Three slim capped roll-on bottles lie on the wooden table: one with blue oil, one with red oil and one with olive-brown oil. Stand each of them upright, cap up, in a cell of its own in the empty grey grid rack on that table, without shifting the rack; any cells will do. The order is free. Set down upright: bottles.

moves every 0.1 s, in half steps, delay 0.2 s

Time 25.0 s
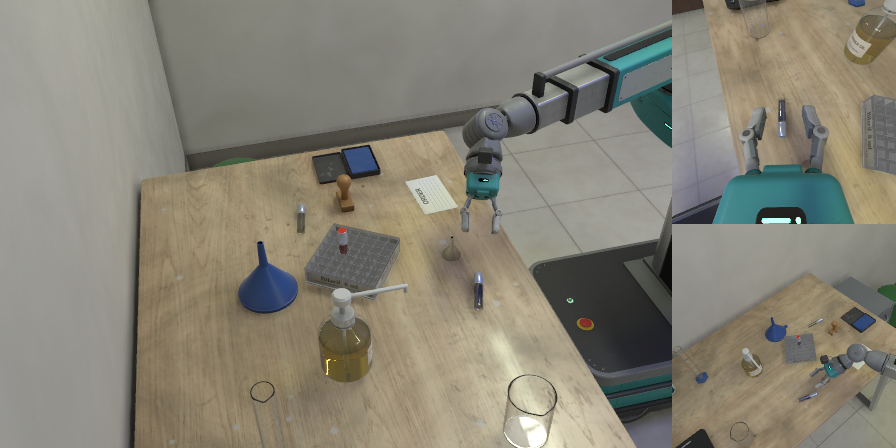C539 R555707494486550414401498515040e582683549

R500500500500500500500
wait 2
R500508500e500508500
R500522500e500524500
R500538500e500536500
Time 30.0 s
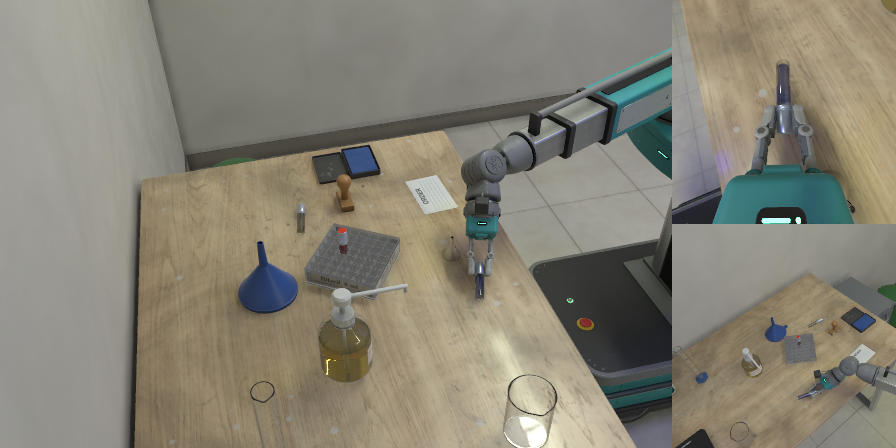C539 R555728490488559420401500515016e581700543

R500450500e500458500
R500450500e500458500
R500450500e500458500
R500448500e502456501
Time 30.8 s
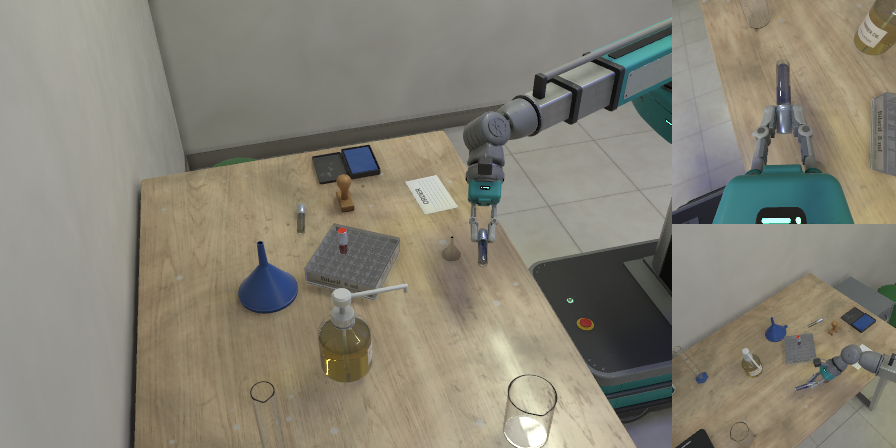C539 R555708490488558419401500515016e581680543

R500478500e501476498
hold
hold
R494502501501496510500
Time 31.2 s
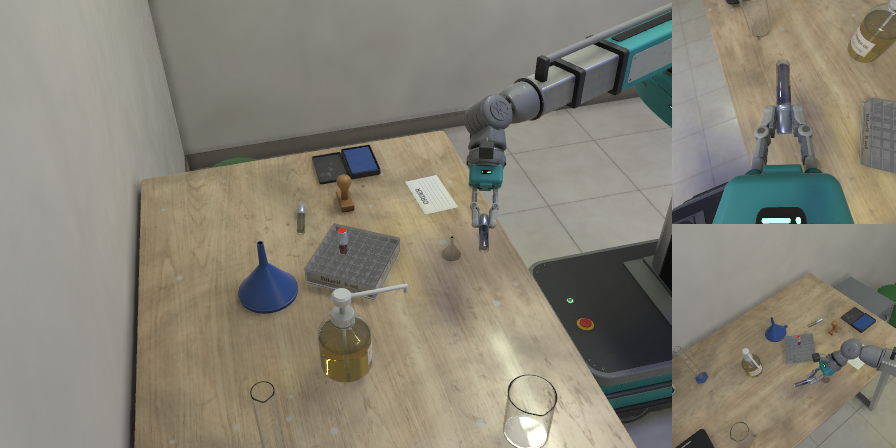C539 R555700490488559420401500515016e581671543

R486500503504492519500
R481500504505488528500
R476498503508488532500
R476500503507486533500
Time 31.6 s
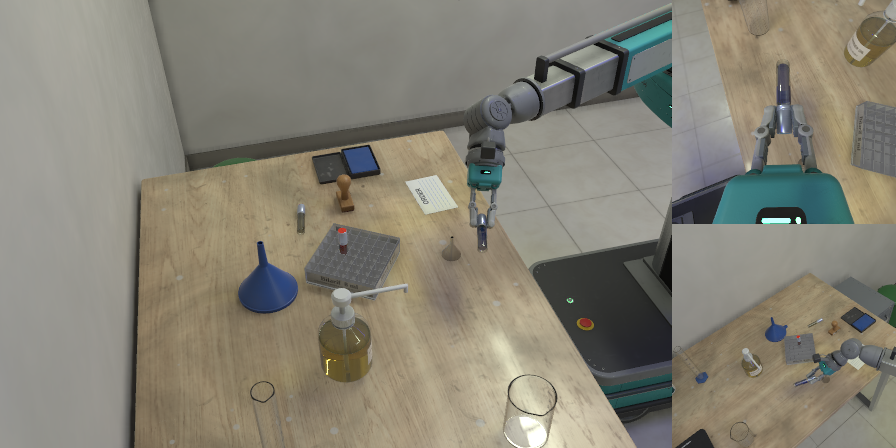C539 R554701491486559421401493512016e581672543

R476500503509486533500
R476500503509486533500
R478500504509486533500
R478500504509486533500
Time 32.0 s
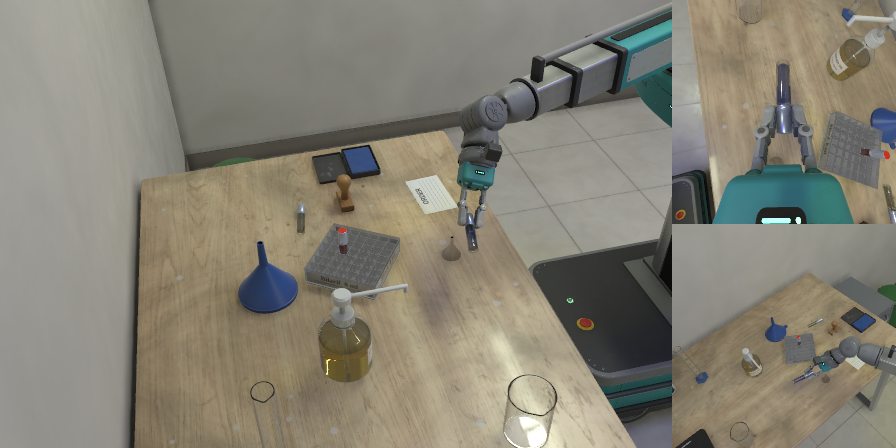C539 R549701491479560422405468501016e579671543

R476500503510486531500
R476500503512488532500
R476498503515488532500
R478498504515486532500
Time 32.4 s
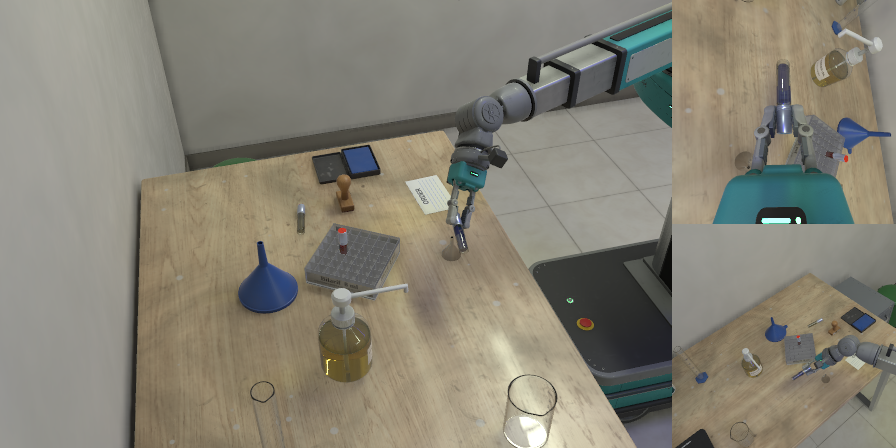C539 R544701492473559424417446488016e577672542

R476500503514486529500
R478504504514486529500
R478504504516486530500
R476504503519486529500
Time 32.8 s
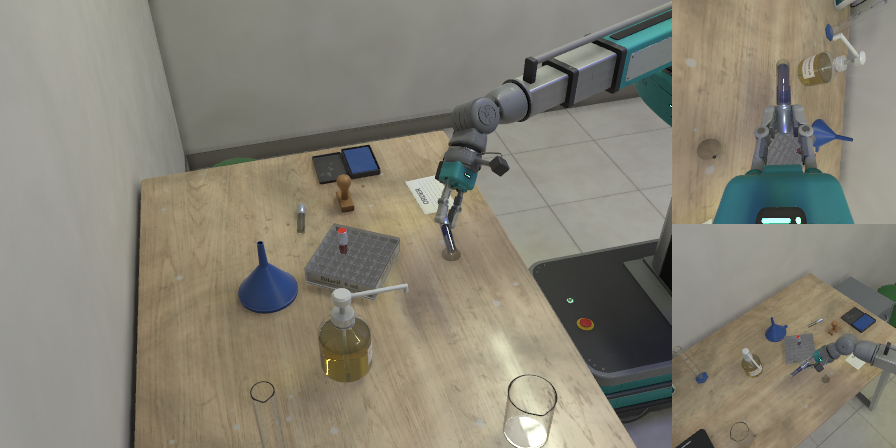C539 R538701493466560428433430473016e575671541

R476502503520486528500
R476504503521484526500
R478504504522484524500
R478504504522486524500
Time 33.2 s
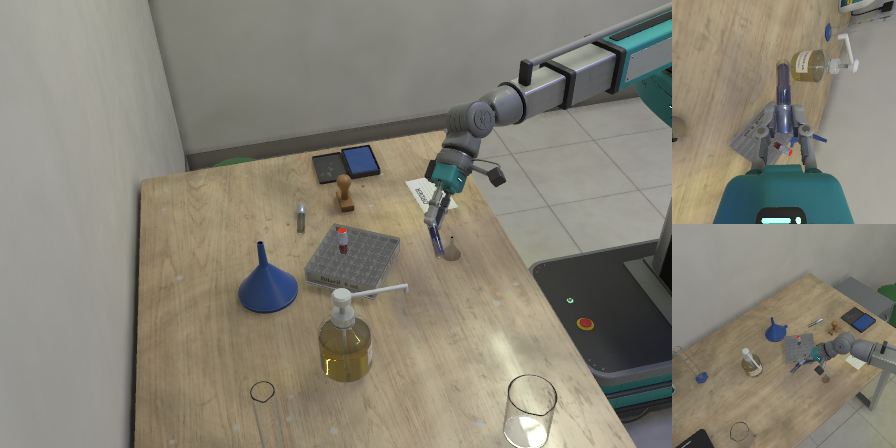C539 R533702493460561432454422457016e573672540

R478504504522486524500
R476506503523484523500
R476508503523484523500
R478508504524484521500
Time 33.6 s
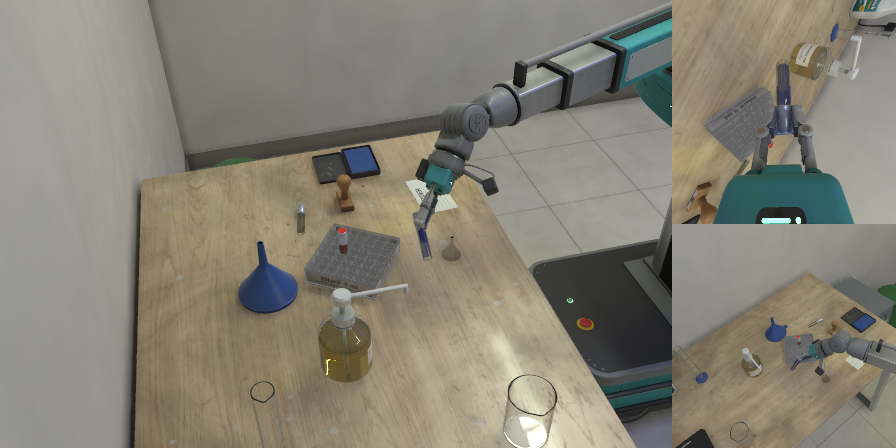C539 R528703494455564437475424440016e570671538

R478506504525484519500
R476506503525482519500
R476508503525482519500
R478508504527482518500
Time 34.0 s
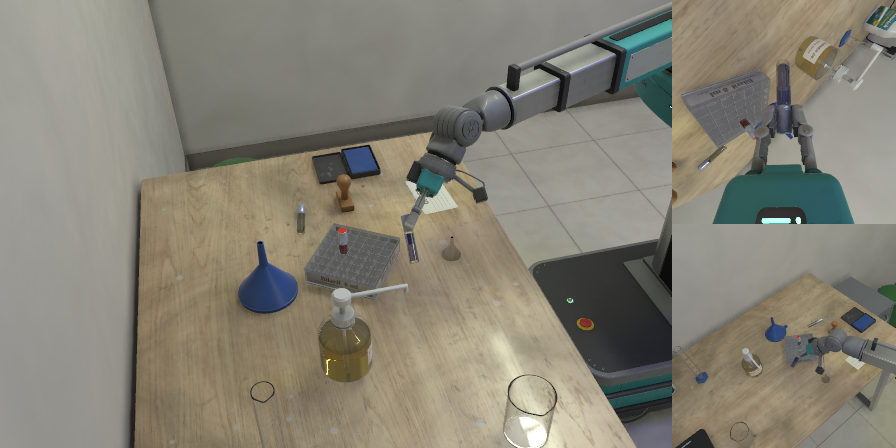C539 R523704495452567443494432427016e566671536

R478508504528482516500
R477508506527482513500
R476508503527480513500
R476508503527480513500
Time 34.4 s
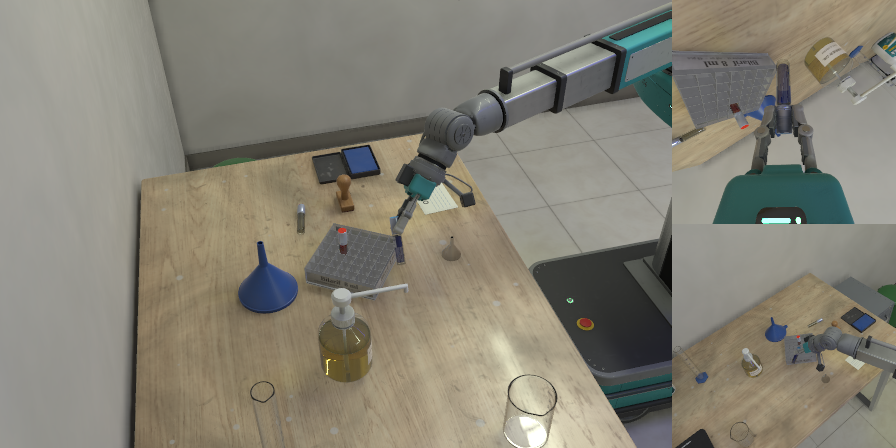C539 R518706496450570450514449415016e562671533

R478510504527480513500
R478510504528478512500
R477510506528478509500
R475508505528478509500
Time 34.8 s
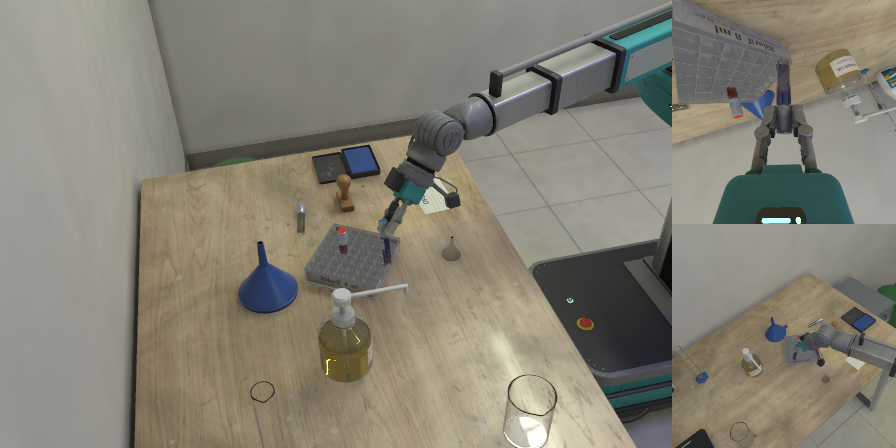C539 R512708497449575458534473410016e557671531

R478506504526478508500
R483506503520484506500
R489504502514488504500
R494502501
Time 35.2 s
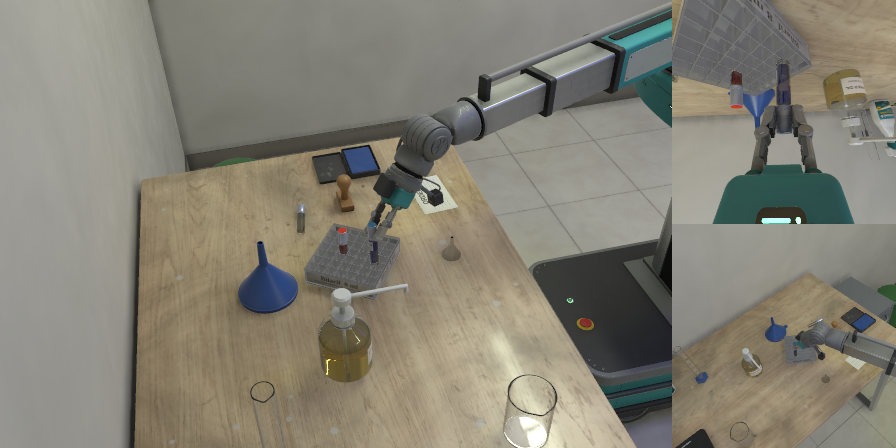C539 R507710498450579466550494414016e552671528

R497500501503498499500
R500498500
hold
hold
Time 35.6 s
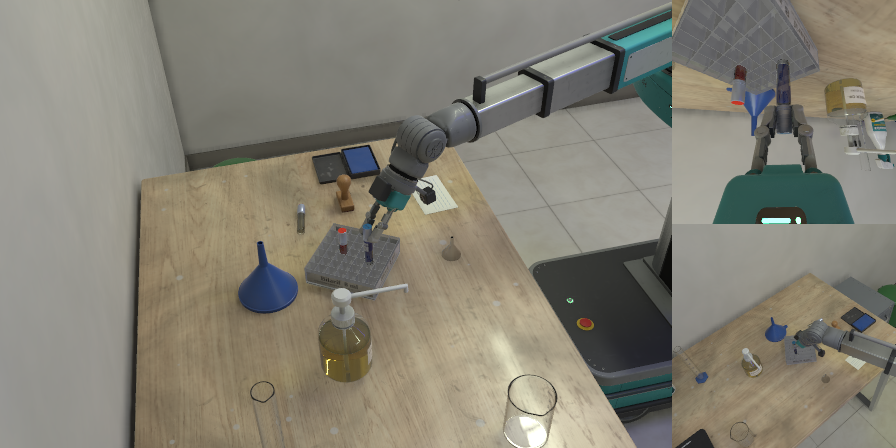C539 R505711498450581468555501417016e550672527

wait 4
R500498500497500501500
R499498502
hold
R500500500499500502500
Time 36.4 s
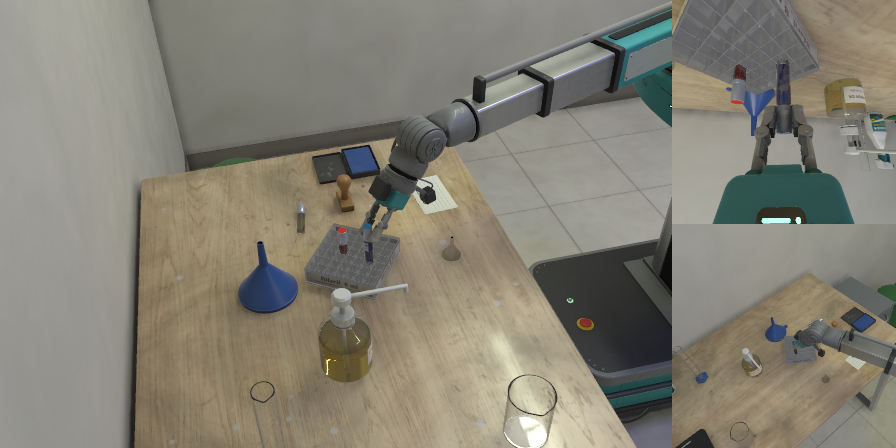C539 R505711498450581468555500417016e550671527

hold
hold
hold
hold
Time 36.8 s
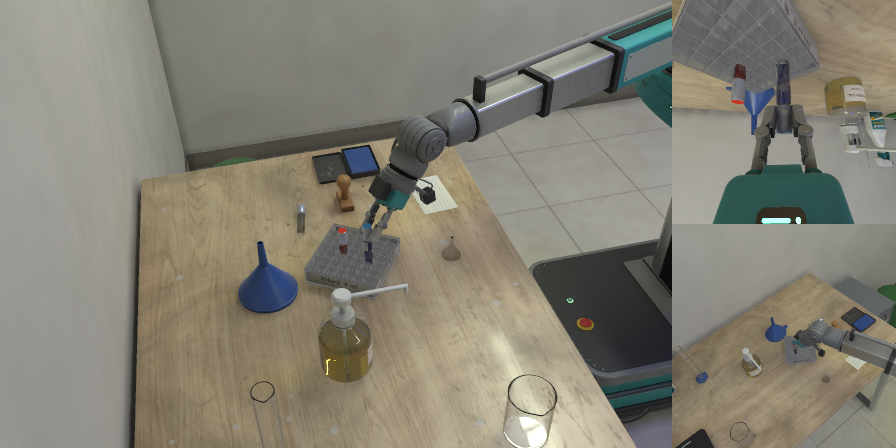C539 R505711498450580467555500417016e550672528

hold
R500502500
hold
R500504500
R502504501
R502506501
R500506500
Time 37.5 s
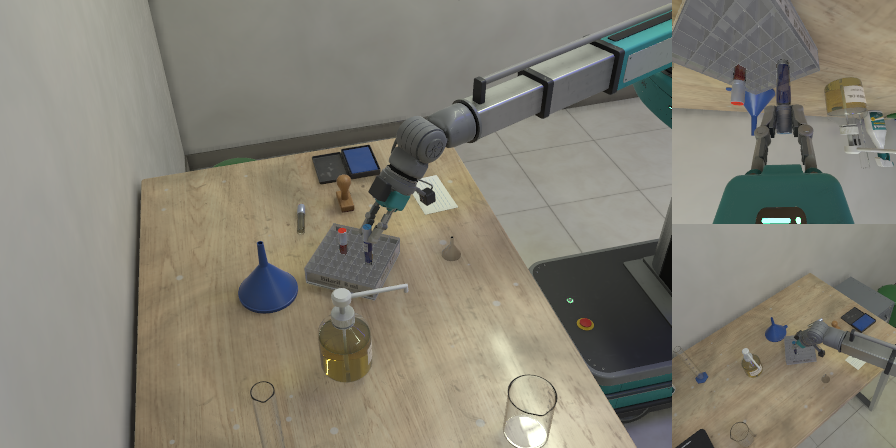C539 R505711498450580467555500417016e550672527

R500508500
R500508500
R500508500
R500508500
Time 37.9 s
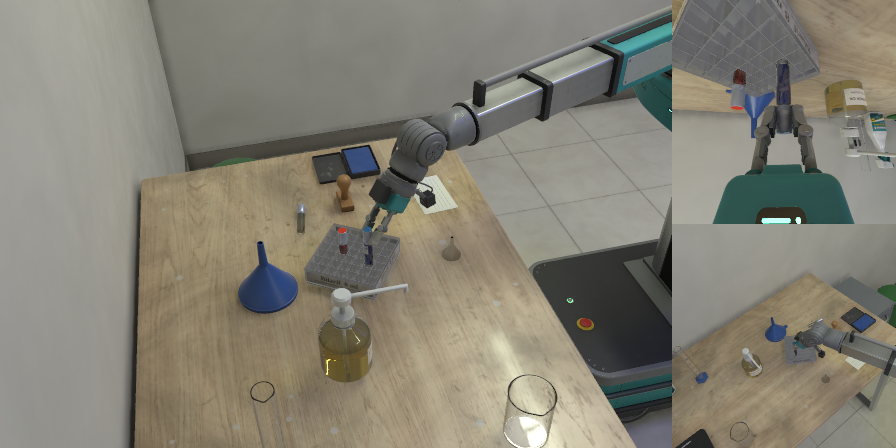C539 R505713498450580467555500417016e550674528

R500508500
R500510500
R500510500
R500510500
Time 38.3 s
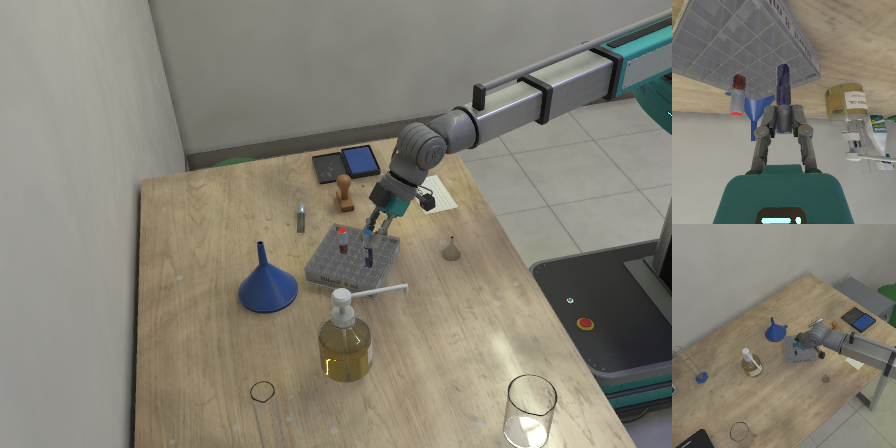C539 R505715498450580467555500417016e550676528

R502508501
R502510501
R500510500
R500510500
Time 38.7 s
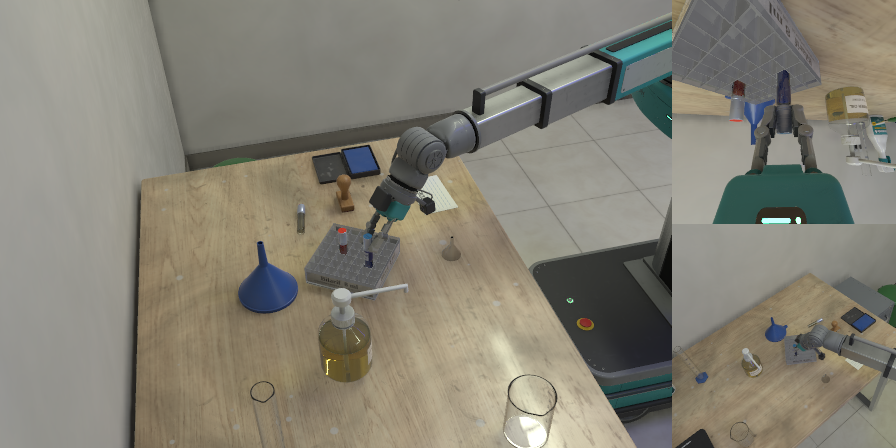C539 R505717498450580467555500417016e550678528

R500508500
R500508500
R500508500
R500508500
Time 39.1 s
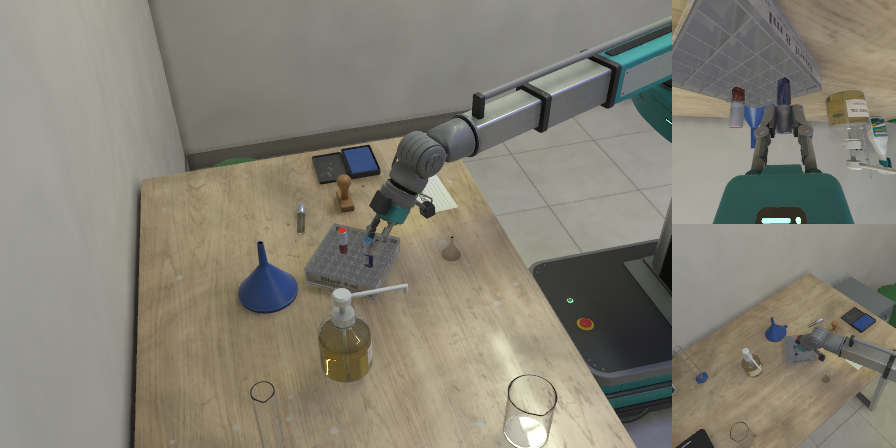C539 R505719498450580467555500417016e550680528

R500508500
R500506500
R500506500
hold
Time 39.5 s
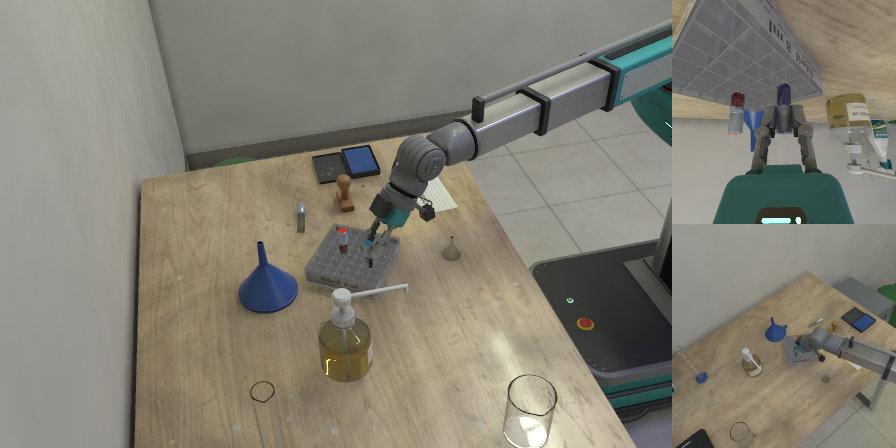C539 R505721498450580467555500417016e550682528

R500504500
R500500500
hold
hold
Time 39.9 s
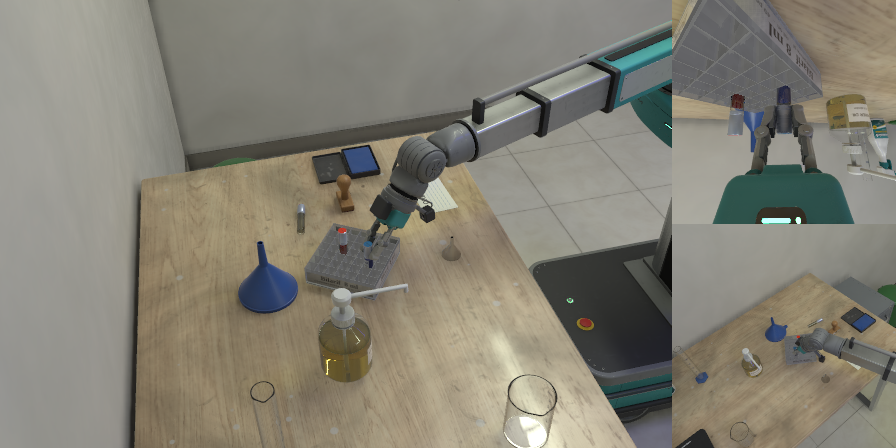C539 R505722498449580467555500417016e550683528

hold
hold
R500500500500500500512
hold
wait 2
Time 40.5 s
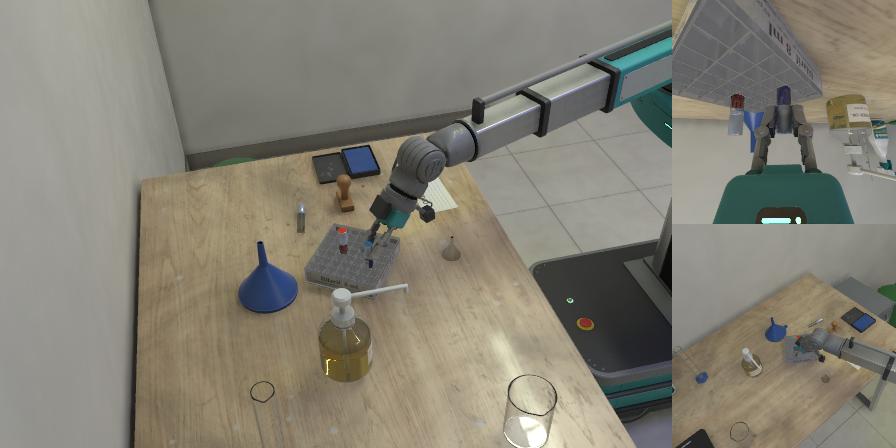C539 R505722498450580467555500417016e550683528

hold
hold
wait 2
R507488504493500510500
R513474509488500518500
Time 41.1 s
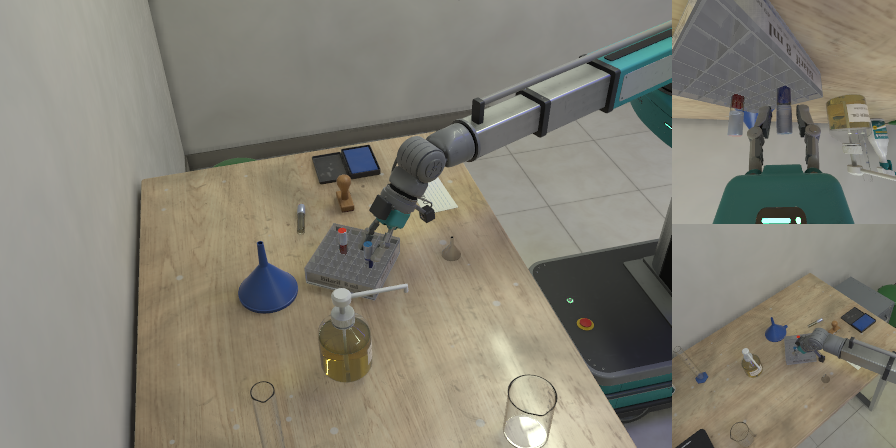C539 R505722498450580467555500417028e550683528

R516464516480502523500
R511462519474504521500
R500468522472508510500
R489478524469512499504
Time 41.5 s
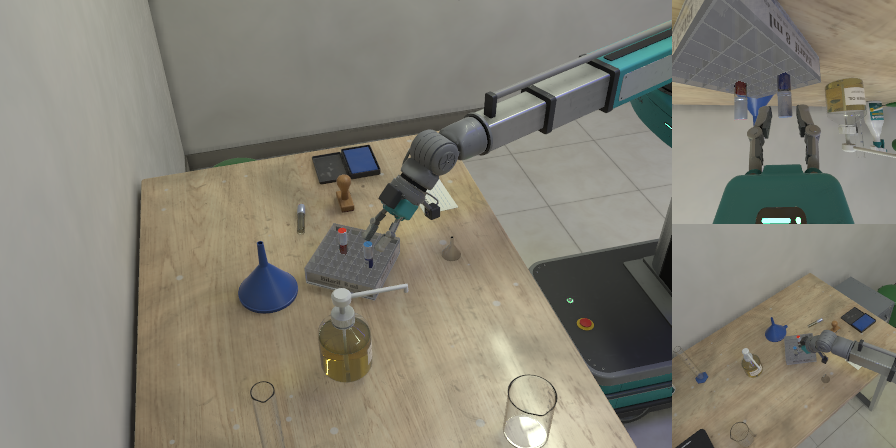C539 R508716500439568459554497416028e556683532

R483488525469512489500
R482496527469512482507
R479498527471512478500
R481498525474512478505
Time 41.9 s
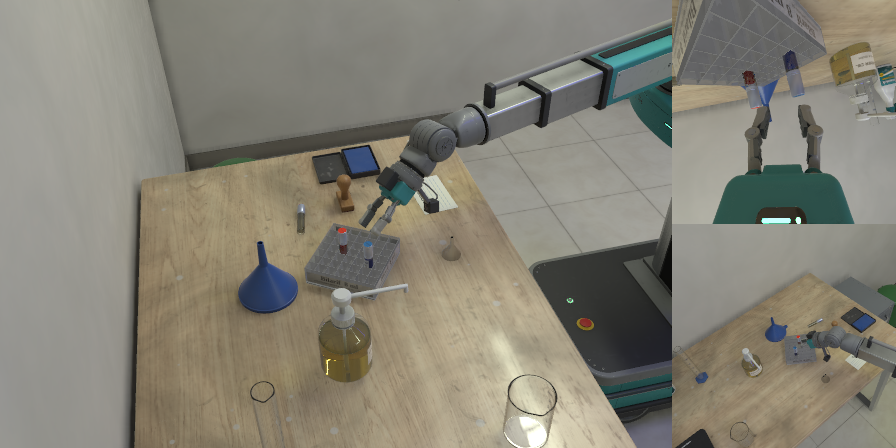C539 R506712505437560451548480415032e557683541

R482496527474512478500
R483496525474512478500
R481498525475512476500
R481498525475512476500
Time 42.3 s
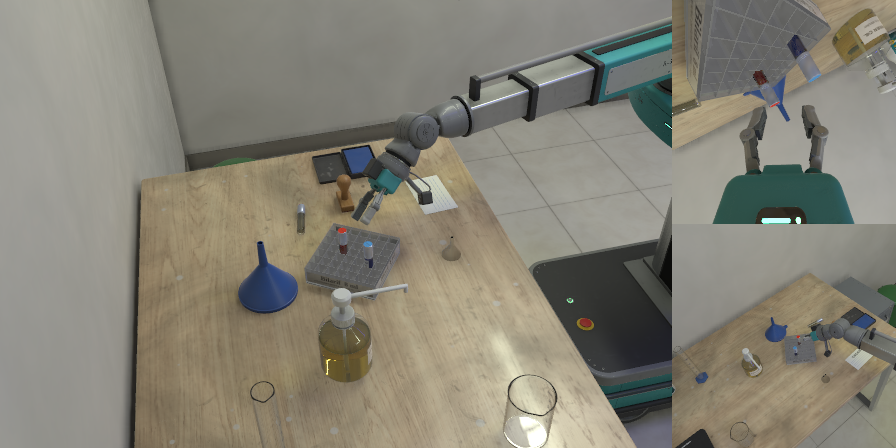C539 R501711512443559443532452418040e551683549

R481496525475512476500
R483496525476510474500
R482498527476510474500
R481496525477510473500
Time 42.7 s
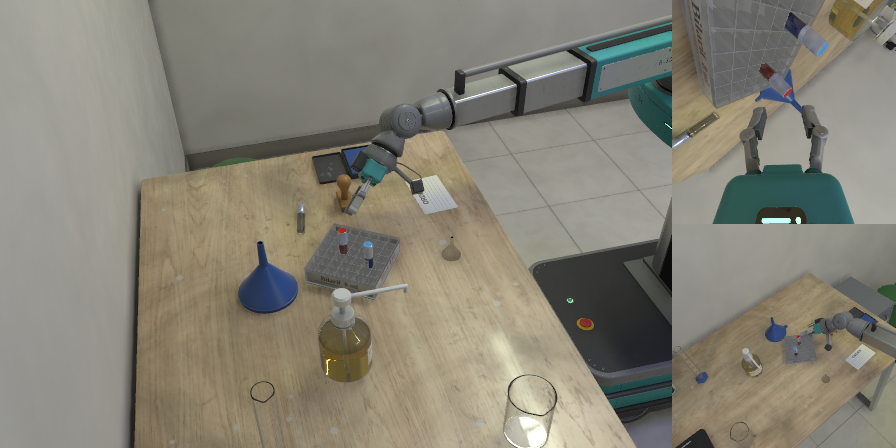C539 R497711517449558436514433427040e545683557

R481496525478510471500
R481496525478512471500
R481498525480512472500
R481498525480510472500
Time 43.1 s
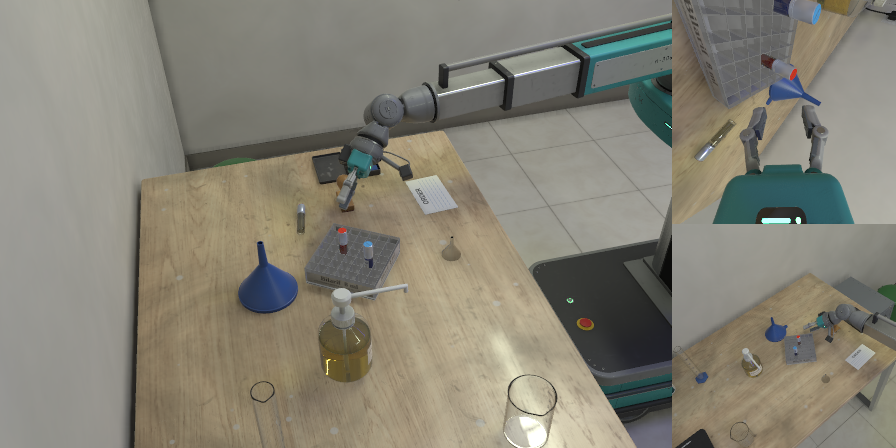C539 R492710523456557430493420440040e538683564

R483496525481510471500
R482496527481510471500
R482496524481510471500
R481496525482510469500
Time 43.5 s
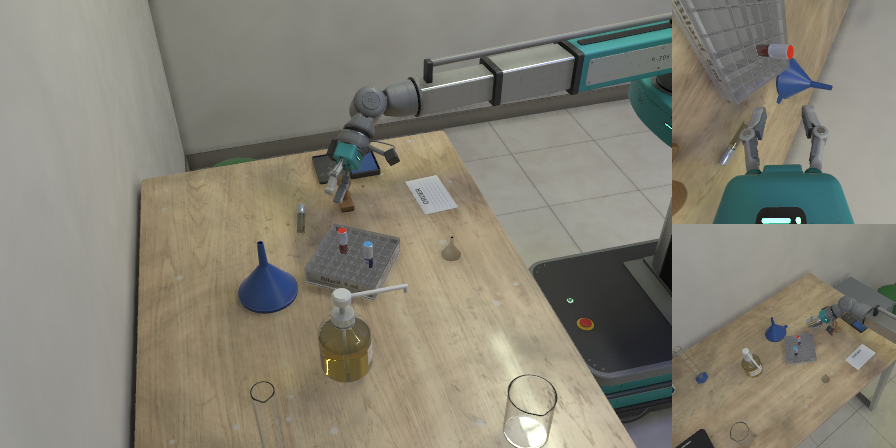C539 R489710528462555426472417452040e531683571

R481496525485508468500
R483496525485508468500
R481496525486510467500
R482496524486510467500
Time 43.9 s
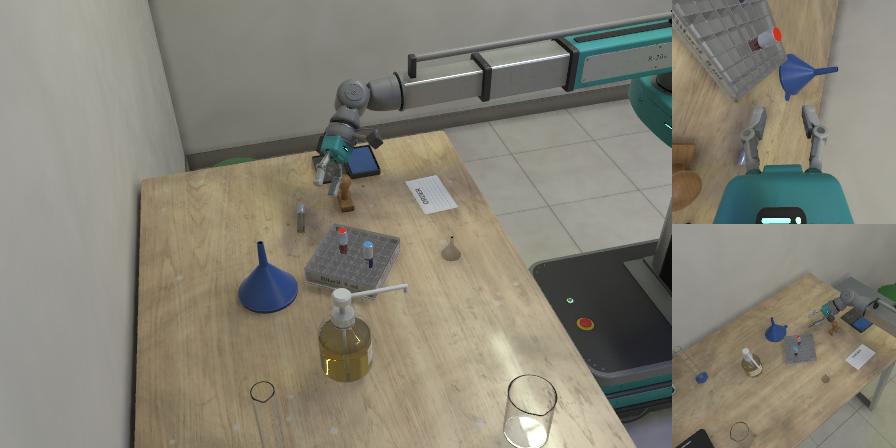C539 R484709533469553421450421466040e523683578

R482496524488508468500
R482496527489508466500
R482496527489508466500
R482494524489508466500
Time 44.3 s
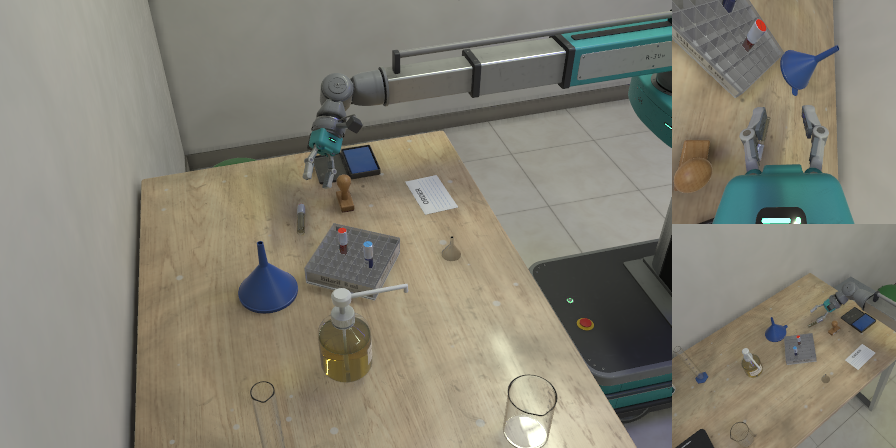C539 R480708539478552417427435479040e515683584

R481496525492508466500
R482496524492508466500
R482496524493508464500
R482496527493508464500
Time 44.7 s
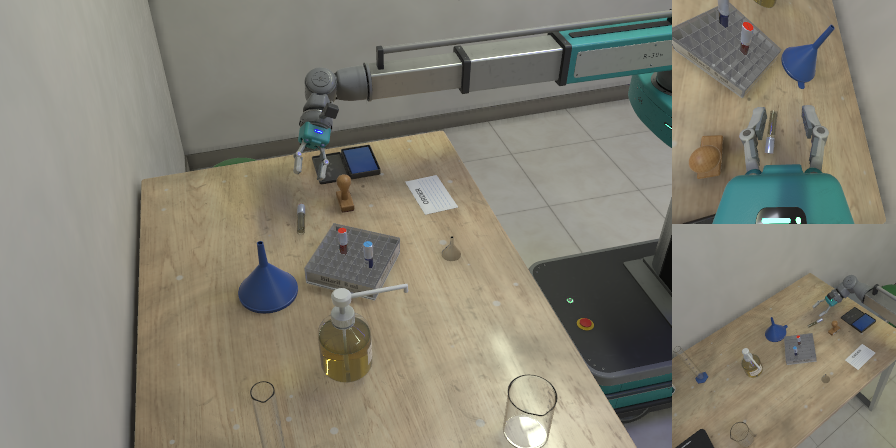C539 R476708544486550415413453487040e507683590

R482496527495506465500
R484494523496506466500
R484496520497506469500
R488496518498506474500
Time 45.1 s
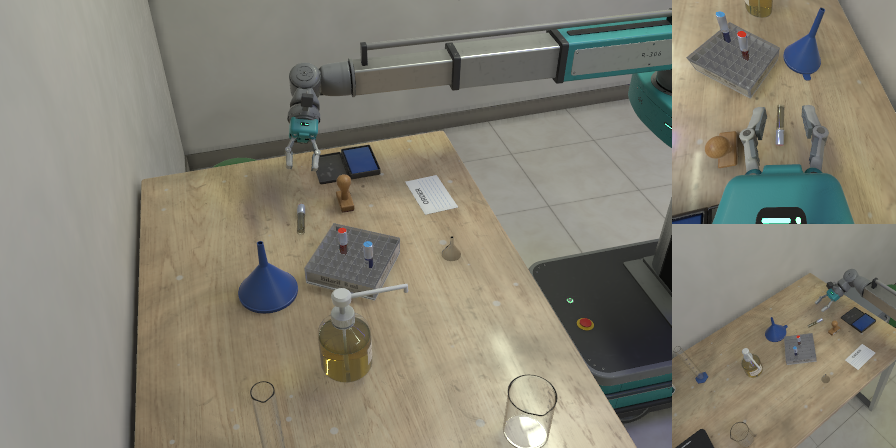C539 R472707550496549413402481494040e499683596

R491498513498504482500
R496498507498502489500
R498498503499500494500
hold
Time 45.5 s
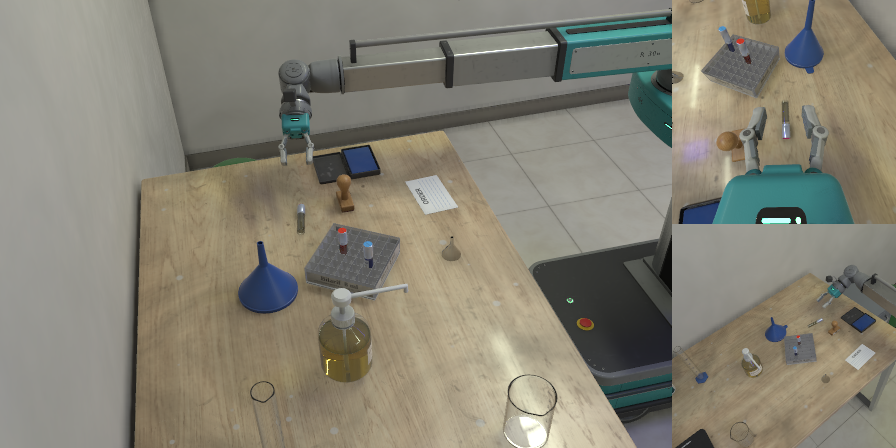C539 R469706554501547412400499498040e493683599

hold
R500498500502500501500
hold
hold
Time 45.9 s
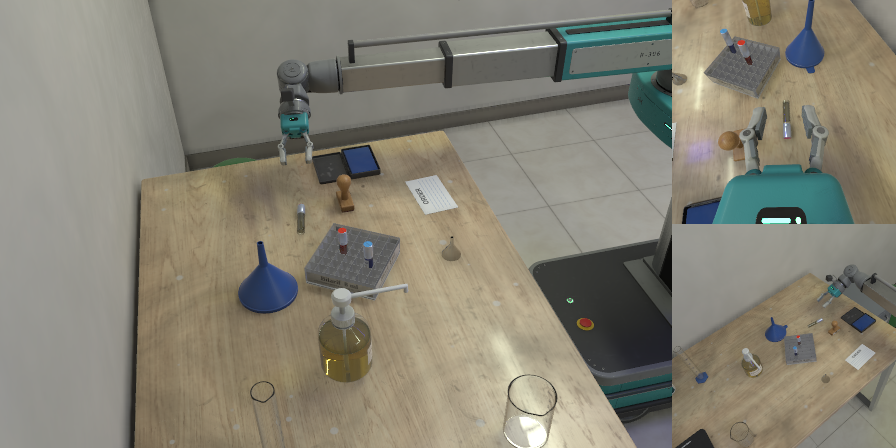C539 R469706554502547412400500498040e492683600

R501502498
R501508498e500510500
R500522500e500524500
R499538502e500536500
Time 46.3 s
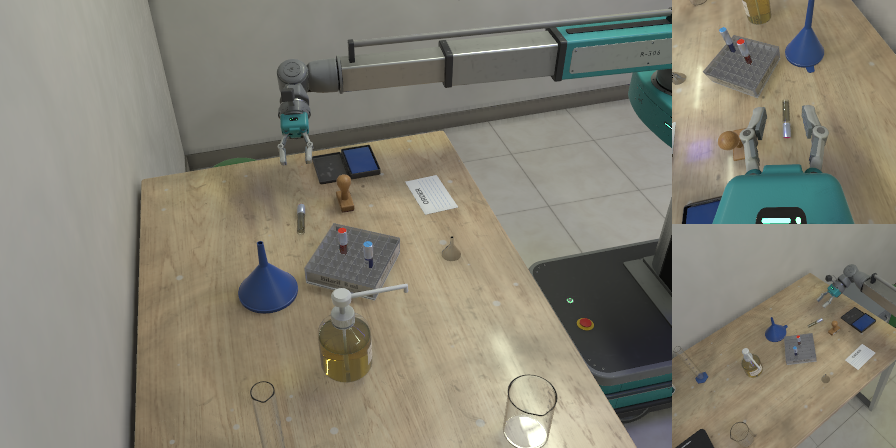C539 R469706554502548412400500498040e492683600

R500550500e499542497
R500558500e501544496
R500554500e499544497
R500550500e500542500
